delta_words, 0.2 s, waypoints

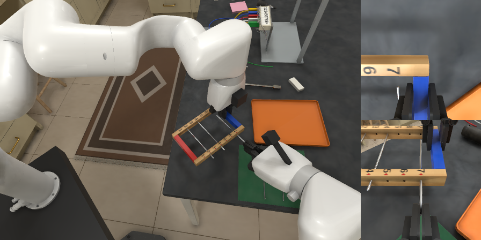R 134 575 261, -52 44 73, 81 -2 59, 2. L 72 553 385, 0 100 0, 81 0 59, 13. Camera 1442, -10 84 54, 99 12 0

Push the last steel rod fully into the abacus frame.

R left 8 away 12 tipaway 0 close 2 L right 0 ccw 1 close 13
